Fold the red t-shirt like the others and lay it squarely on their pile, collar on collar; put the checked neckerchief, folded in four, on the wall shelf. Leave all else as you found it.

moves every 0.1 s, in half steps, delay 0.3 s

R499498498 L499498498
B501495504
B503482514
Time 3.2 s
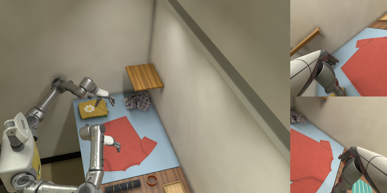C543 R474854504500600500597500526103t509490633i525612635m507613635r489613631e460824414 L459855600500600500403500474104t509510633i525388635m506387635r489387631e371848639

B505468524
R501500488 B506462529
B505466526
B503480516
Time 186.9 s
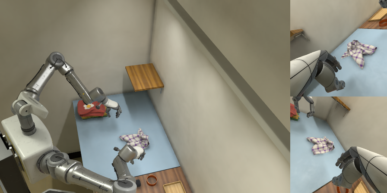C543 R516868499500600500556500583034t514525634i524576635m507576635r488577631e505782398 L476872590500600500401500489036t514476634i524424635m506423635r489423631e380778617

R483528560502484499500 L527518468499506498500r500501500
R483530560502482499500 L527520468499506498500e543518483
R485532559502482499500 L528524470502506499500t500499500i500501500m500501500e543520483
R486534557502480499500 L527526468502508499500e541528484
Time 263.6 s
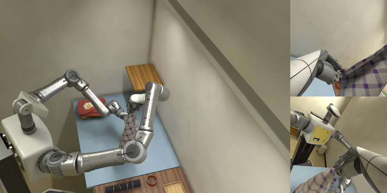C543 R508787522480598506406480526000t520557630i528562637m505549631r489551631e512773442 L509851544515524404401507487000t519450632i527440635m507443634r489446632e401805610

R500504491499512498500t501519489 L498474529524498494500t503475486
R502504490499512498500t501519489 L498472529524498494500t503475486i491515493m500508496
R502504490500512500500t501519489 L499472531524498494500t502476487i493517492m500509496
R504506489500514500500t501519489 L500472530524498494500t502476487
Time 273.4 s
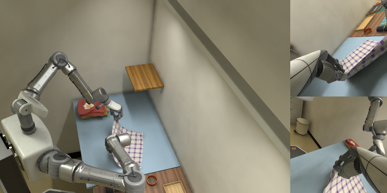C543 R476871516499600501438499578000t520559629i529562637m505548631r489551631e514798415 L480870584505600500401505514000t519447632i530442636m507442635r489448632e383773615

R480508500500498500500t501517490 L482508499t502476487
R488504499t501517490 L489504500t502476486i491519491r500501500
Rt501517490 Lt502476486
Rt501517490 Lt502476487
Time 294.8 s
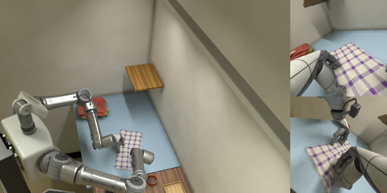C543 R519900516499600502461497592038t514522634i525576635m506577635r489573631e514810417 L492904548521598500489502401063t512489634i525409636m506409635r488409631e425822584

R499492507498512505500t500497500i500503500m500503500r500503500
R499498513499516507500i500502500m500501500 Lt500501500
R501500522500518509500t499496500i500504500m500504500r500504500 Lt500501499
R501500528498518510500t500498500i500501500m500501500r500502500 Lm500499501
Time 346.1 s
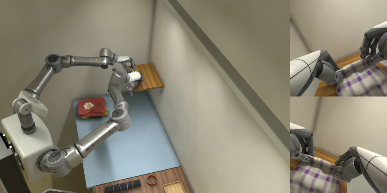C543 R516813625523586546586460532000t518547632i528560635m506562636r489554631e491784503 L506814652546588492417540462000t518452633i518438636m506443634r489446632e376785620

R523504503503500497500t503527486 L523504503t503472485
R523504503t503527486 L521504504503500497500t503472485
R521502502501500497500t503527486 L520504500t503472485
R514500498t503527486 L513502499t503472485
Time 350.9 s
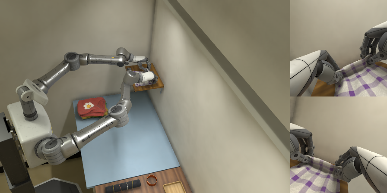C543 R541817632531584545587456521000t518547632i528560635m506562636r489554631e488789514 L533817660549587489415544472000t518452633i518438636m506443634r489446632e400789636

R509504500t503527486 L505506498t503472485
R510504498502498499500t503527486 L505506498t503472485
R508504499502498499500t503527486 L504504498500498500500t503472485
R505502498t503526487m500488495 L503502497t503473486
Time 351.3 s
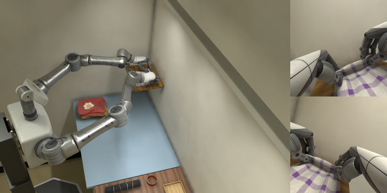C543 R543818633531584545586455523000t518547632i528560635m506562636r489554631e487790515 L535818660550586490416545470000t518452633i518437636m506442634r489446632e402790636

R505500498t501518492i494487495m500491496r500502500 L501500497t502481491i503519492m500504498r500498500
R503498497t500503499i496496498m500497498r500506500 L501498497t500497498i505510496m500499500r500494500
R503496497t498492502i497502500m501501499r500508500 L503496497t498509501i505501499m501495501r500492500
R503496497m501500500 L502494495t498509502i503501499m501497501
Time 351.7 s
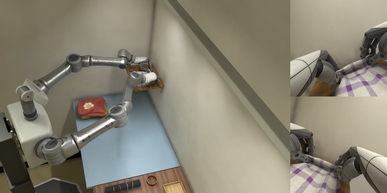C543 R545819634531583546586455524000t518547632i528560635m506562636r489554631e487792516 L536819661550586490416545469000t518452633i518438636m506442634r489446632e404791634

R503496497t498488502i499504500m501504500r500507500 L502494495t498512502i502496500m501494501r500493500
R503496497i500502500m500502500r500503500 L502496495m500497501r500496500
R502496499t498488501i500504500m500505500r500505500 L502496495t498512501i501494500m500495500r500494500
R502498499t499492501i500501500m500501500r500501500 L500496496t498509501i500499500m500499500r500498500
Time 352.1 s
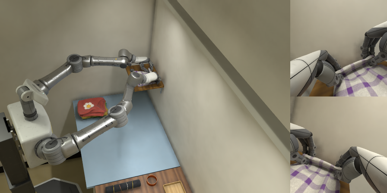C543 R546819634531583546586455524004t517542634i525562635m507562635r489562631e487792516 L537819661550586490416545469004t517458634i524439635m507438635r489438631e405791634

R503498497t498489500i500504500m500504500r500504500 L501496497t498511501i499496500m500496500r500496500
R503498497i500502500m500502500r500502500 L501498497i499498500m500498500r500498500
R504498498t498488500i500505500m500505500r500505500 L503498497t498512500i500495500m500494500r500495500
R504498498t498488500i500505500m500505500r500505500 Lt498512500i500495500r500495500
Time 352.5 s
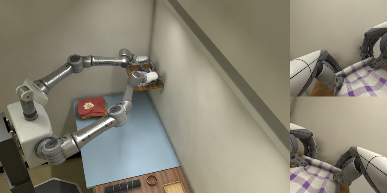C543 R547818634531583546586455524015t516534634i525566635m507566635r489567631e486792517 L538818662550586490416545469017t516467634i525434635m507434635r489433631e407791632

Rt498489501 L498500496t498511500
Li500498500
hold
Lt499507502
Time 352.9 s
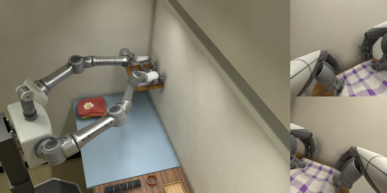C543 R548817634531583546586455524028t515527633i525572635m507572635r489573631e485792518 L539817662550586490416545469029t515473633i525428635m507428635r489427631e408791631

Rt499494501
Rt499495502 Lt499506502
R498502496 L498502495
R498498496t499495502 L498498495t499506501
R498494496t499495501 L499494494t499505501
R498490496t499496501 L498488495
R496484495t499494500i500503500m500503500r500503500 L495482494t499506501i500497500m500497500r500497500
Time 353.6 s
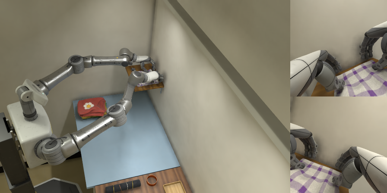C543 R548817634531583546586455524029t515527634i525572635m507573635r489573631e485792518 L539817662550586490416545469030t515473634i525427635m507428635r489426631e408791631

R495478494500500500500t499496500 L493478494t499504500
R495476494t500501499r500502500 L492478493t500498499m500497500
R495476494501500502500t500502499i500504500m500504500r500504500 L492476493501500502500t500498499i500497500m500496500r500497500
R495476494499500503500t501503499i500503500m500502500r500502500 L494476492t501497499i500498500m500498500r500498500
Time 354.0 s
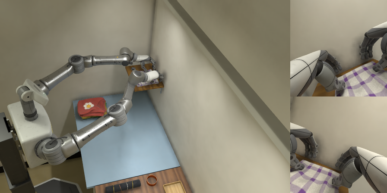C543 R548815635531583546586455524036t514522635i525574635m507574635r489575631e485790518 L539815662550586490416545469037t514479635i525426635m507426635r489425632e408790631

R495476494499500503500t500498499i500505500m500505500r500505500e488484512 L494474492499500503500t500502500i500495500m499495500r500495500
R490474493t500499500i500502500m500502500r500502500 L490472492t500501500i500498500m499498500r500498500
R490468492499500503500t499495500i500504500m500505500r500505500 L489470490499500503500t499505500i500495500m500495500r500496500
R488470488t500498500i500502500m500502500r500502500 L486470489500500504500t500502500i500499500m500499500r500499500
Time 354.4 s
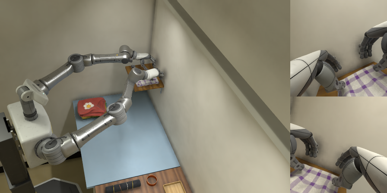C543 R547810634530584545587456524038t514524634i525578635m507578635r489578631e485787518 L538810662549587490416544469038t514477634i525422635m507423635r489422632e408787630

R485468487498500505500t499495500i500505500m500505500r500505500 L485468485500500504500t499504500i500496500m500496500r500496500
R484470483498500505500t500498500i500502500m500501500r500501500 L481466482500500504500t500501500i500499500m500499500r500499500
R480468480498498505500t499496500i500504500m500504500r500504500 L478466481499500507500t499504500i500496500m500495500r500495500e499476494
R479466479499498507500t500498500i500501500m499501500r500501500 L476466480499500507500t500501500i500499500m500499500r500499500e496474495
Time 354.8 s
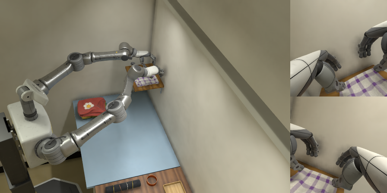C543 R545805634528585545587458525045t514520634i525582635m507582635r489583631e484783517 L537805661547588489415542469046t514480634i525418635m506418635r489418632e408784630

R477466478497500508500t499495500i500505500m499505500r500505500 L476466476499502507500t499504500i500496500m500496500r500496500e496476495
R473468475497500508500t500498500i500502500m500501500r500502500 L473466475497502508500t500501500i500499500m500499500r500499500
R471468474497498508500t499496500i500504500m500504500r500505500 L471466474498500510500t499505500i500495500m500496500r500496500
R472466471496498511500t500499500i500501500m500501500r500501500 L470468472498500510500t500501500i500499500m500499500r500499500
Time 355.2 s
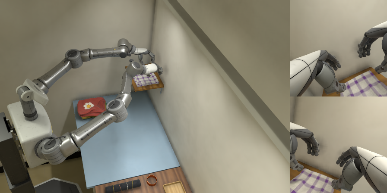C543 R542798631524586544589462526053t513516634i525585635m507586636r488586631e486778514 L533799658543590489413538469052t513483634i525415635m506415635r489414632e404779631

R470466472496500511500t499496500i500505500m500505500r500504500 L469466470498502510500t499504500i500496500m500496500r500496500
R467468471496500511500t500498500i500502500m500502500r500501500 L466468469498502510500t500501500i500499500m500498500r500498500
R469468470496498511500t499495500i500505500m500505500r500505500 L466468469498502510500t499505500i500495500m500495500r500495500
R469468470496498511500t500498500i500501500m500501500r500502500e498474486 L468470468496502511500t500502500i500498500m500499500r500498500
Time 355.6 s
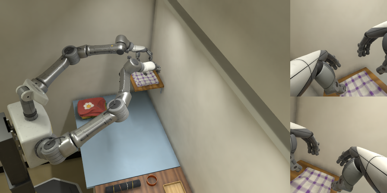C543 R535791625518589542591469527060t512513634i525589635m506589635r488590631e487771508 L526791652537592487410531468058t513486634i525412635m506412635r488412632e399772632

R469472470496498511500t499496500i500504500m500504500r500505500e496474486 L469470470496502511500t499505500i500495500m500496500r500496500
R469472470495498509500t500498500i500502500m500502500r500502500 L469470470498502510500t500502500i500498500m500498500
R469472470495498509500t499495500i500505500m500505500r500505500 L469472470498502510500t499505499i500495500m500494500r500495500
R472474471496500511500t500498500i500502500m500502500r500502500 L470474472498500510500t500503499i500498500m500497500r500497500
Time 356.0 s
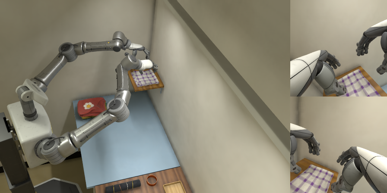C543 R529786620512591540593475528068t512509634i525593635m506593635r488594631e488766504 L520786647531594484408525469065t512490634i525408635m506408635r488408632e396768633

R473478475498500510500t499495500i500505500m500505500r500504500 L473478475498500510500t499505500i500495500m500495500r500495500e500478491
R477480478497498508500t500497500i500502500m500503500 L477478478498502510500t500502500i500498500m500498500r500498500
R479482479496498506500t499495500i500505500m500506500r500505500 L479482479497502508500t499505500i500495500m500495500r500495500
R484486483498500505500t499493500i500507500m500507500r500507500 L483486481t499507500i500493500m500493500r500493500
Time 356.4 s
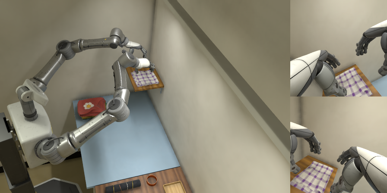C543 R523780614505592538594482530075t511505634i525597635m506597636r488598631e488761500 L514781642524595482407518469074t511494634i525404635m507404635r488403632e393763632

R491492489t499491500i500510500m500510500r500509500 L489492490499500503500t498510500i500491500m500490500r500490500
Rt499491499i500509500m500510500r500509500 Lt498510499i500490499m500490499r500490500
Rt499494499r500507500 Lm500492500r500493499
Ri500502499 Lm500496500
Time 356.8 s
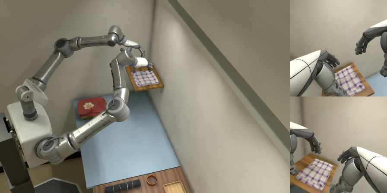C543 R518777611501593536594487530091t510498634i525605635m506605636r488605631e488758497 L509777638519596481406513469089t510502634i525396636m507397636r488396632e391759632

Ri500501500 Li500498500
Lt500501500
hold
hold
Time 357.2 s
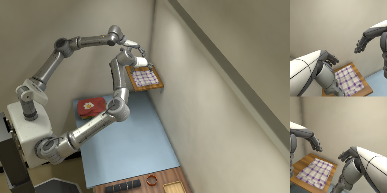C543 R518777610500593536594488531103t509490633i525611635m507613636r488613632e488758497 L509777638519596480406512469104t509509633i525389635m507387635r488387631e391759632

hold
hold
hold
hold
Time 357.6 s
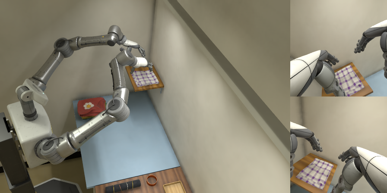C543 R518777610500593536594488531103t509490633i525613635m507613636r488613632e488758497 L509777638519596480406512469104t509510633i525387635m507387635r488387631e391759632

hold
hold
hold
hold
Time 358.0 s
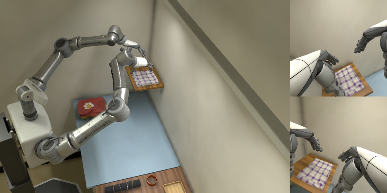C543 R518777610500593536594488531103t509490633i525613635m507613636r488613632e488758497 L509777638519596480406512469104t509510633i525387635m507387635r488387631e391759632

hold
hold
hold
hold
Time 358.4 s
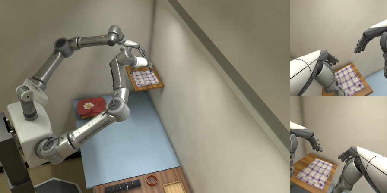C543 R518777610500593536594488531103t509490633i525613635m507613636r488613632e488758497 L509777638519596480406512469104t509510633i525387635m507387635r488387631e391759632

done
